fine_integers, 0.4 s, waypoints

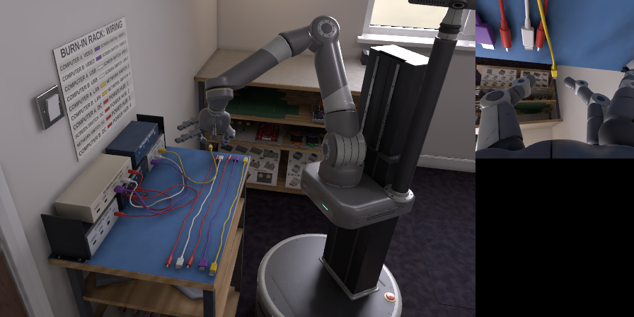R 393 -360 47, -5 -43 -90, 92 -37 13, 54, tips 0 -49 176, 30 125 157, 0 28 178, -30 124 157. Base. Camera 811 856 756, -34 -78 -52, -92 38 3
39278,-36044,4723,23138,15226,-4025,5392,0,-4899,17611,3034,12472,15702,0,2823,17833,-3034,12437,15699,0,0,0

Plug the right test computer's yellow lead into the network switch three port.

39228,-35673,4371,21858,15020,-4866,2870,0,-2988,17618,3034,12470,15717,0,2084,17836,-3034,12410,15702,9,0,1
